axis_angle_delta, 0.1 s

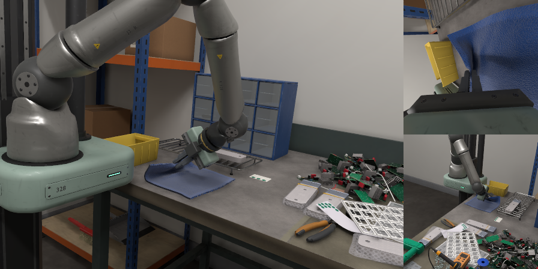R 155 347 41, -76 0 -65, 65 0 -76, 5. Camera 721 -389 322, -55 81 -20, 82 57 9

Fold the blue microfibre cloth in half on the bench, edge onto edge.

position: 3.5 -0.1 0.0; rotation: -0.06 1.00 -0.04 0.6; gripper: 0.7
